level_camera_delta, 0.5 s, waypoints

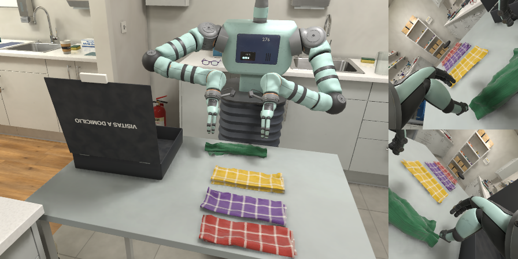R 77 496 1054, -2 99 -11, -20 -11 -97, 44, tips 13 12 105, 18 68 105, 3 71 105. L 271 495 1017, -2 99 -11, 20 11 97, 53, tips 13 -8 105, 18 -73 105, 4 -74 105. Base. Camera 598, 0 43 90, 100 -1 0

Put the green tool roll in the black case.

R504589505503501499502t500497500i500501500m500498500 L501590510503500500501t500501500i500500500m500502500 B500500500
